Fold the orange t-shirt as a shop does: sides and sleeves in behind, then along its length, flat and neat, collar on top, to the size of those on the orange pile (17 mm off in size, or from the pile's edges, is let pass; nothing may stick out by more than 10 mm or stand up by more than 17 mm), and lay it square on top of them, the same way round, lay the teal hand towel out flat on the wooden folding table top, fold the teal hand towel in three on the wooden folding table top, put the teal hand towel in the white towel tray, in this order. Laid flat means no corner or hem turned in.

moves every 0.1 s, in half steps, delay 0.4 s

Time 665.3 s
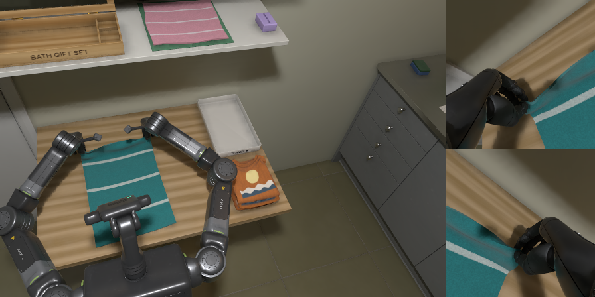C550 R439790498494600501466497594000t516546621i520561625m504557624r488553622l473556609e518764438 L378790474503600505534504406000t517454621i522440626m504446624r487449622l473447609e348773384

hold
hold
hold
hold
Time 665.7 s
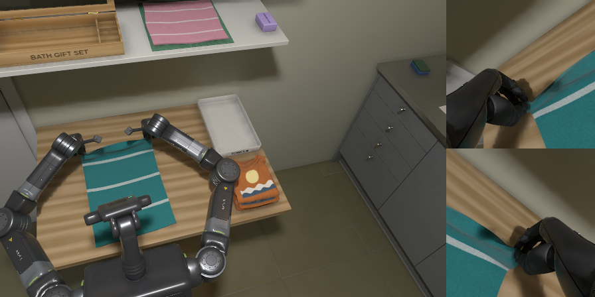C550 R440789496493600502466496594000t516546621i520561625m504557624r488553622l473556609e520764437 L378789472504600506534504406000t517454621i522440626m504446624r487449622l473447609e347773383

R500498498
R500498498 L500498498
R500498500
hold
hold
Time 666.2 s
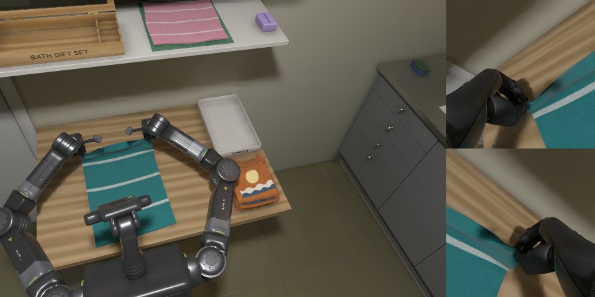C550 R440789496493600502466496594000t516546621i520561625m504557624r488553622l473556609e520764437 L378789472504600506534504406000t517454621i522440626m504446624r487449622l473447609e347772383

hold
hold
B496500500
B484499500
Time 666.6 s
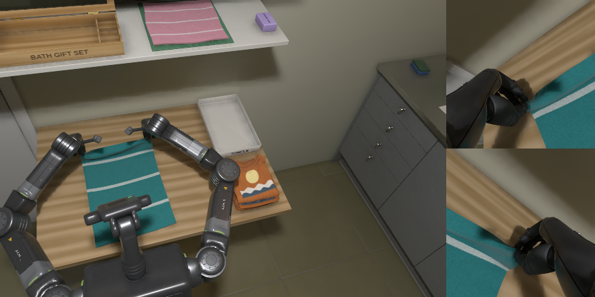C550 R440789496493600502466496594000t516546621i520561625m504557624r488553622l473556609e519764437 L378789472504600506534504406000t517454621i522440626m504446624r487449622l473447609e347772383

R501496494 L501496496 B468498500
R504490489 B454497500
B447497500
B446497500
B453498500
